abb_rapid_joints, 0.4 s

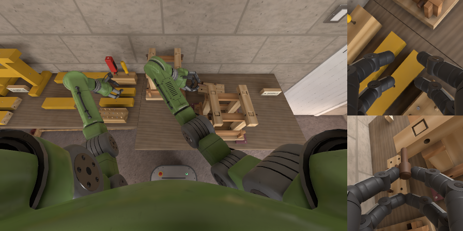R joints -33 13 53 43 8 -153 -78, 560 -115 278, 21 -76 -61, -82 20 -53, 10, tips 18 -13 147, 18 14 147, -18 6 143, -18 -7 143. L joints 29 -14 76 44 60 -103 43, 582 341 200, 50 -25 -83, -73 -63 -25, 27, tips 19 21 147, 18 -21 147, -18 -21 147, -18 21 147. Torso joints 786. Base. Head 0 63. Camera 97 2 812, 45 0 -89, 0 -100 0
T_ROB_R: MoveAbsJ [-32.6,12.6,52.7,43.4,8.5,-153.2,-78.1], vmax, fine, tool0;
T_ROB_R: g_MoveTo 10.3;
T_ROB_R: Set_thumb [18.4,-12.7,146.6];
T_ROB_R: Set_index [18.4,13.6,146.7];
T_ROB_R: Set_middle [-18.4,5.8,143.1];
T_ROB_R: Set_ring [-18.4,-6.8,143.4];
T_ROB_L: MoveAbsJ [28.7,-14.2,76.2,43.9,59.8,-103.3,43.3], vmax, fine, tool0;
T_ROB_L: g_MoveTo 26.6;
T_ROB_L: Set_thumb [18.9,21.4,146.8];
T_ROB_L: Set_index [18.4,-21.2,146.8];
T_ROB_L: Set_middle [-18.4,-21.2,146.6];
T_ROB_L: Set_ring [-18.4,20.8,146.7];
Set_torso [785.6];
Set_base [0.0,0.0,0.0];
Set_head [0.0,63.0];

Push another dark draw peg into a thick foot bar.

T_ROB_R: MoveAbsJ [-36.9,7.6,47.2,42.7,-2.4,-151.0,-80.3], vmax, fine, tool0;
T_ROB_R: g_MoveTo 0.0;
T_ROB_R: Set_thumb [18.4,-2.6,142.6];
T_ROB_R: Set_index [18.4,-0.9,140.7];
T_ROB_R: Set_middle [-18.4,0.9,141.0];
T_ROB_R: Set_ring [-18.4,-2.1,141.5];
T_ROB_L: MoveAbsJ [28.7,-14.2,76.2,43.9,59.8,-103.2,43.3], vmax, fine, tool0;
T_ROB_L: Set_thumb [19.0,21.6,146.9];
T_ROB_L: Set_index [18.4,-20.4,146.9];
T_ROB_L: Set_middle [-18.4,-21.4,146.7];
T_ROB_L: Set_ring [-18.4,20.1,146.0];
